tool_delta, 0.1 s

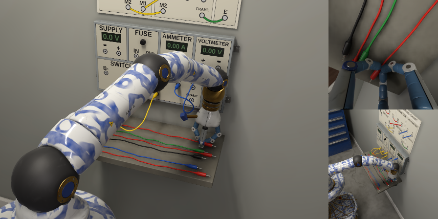R 169 630 933, -7 100 0, 28 2 96, 3, tips 0 -14 133, 2 2 132, -10 6 132. Base. Camera 1456, 2 47 88, 100 -5 0

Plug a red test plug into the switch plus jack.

R496474488499499499497t500503498i496497497m502499499
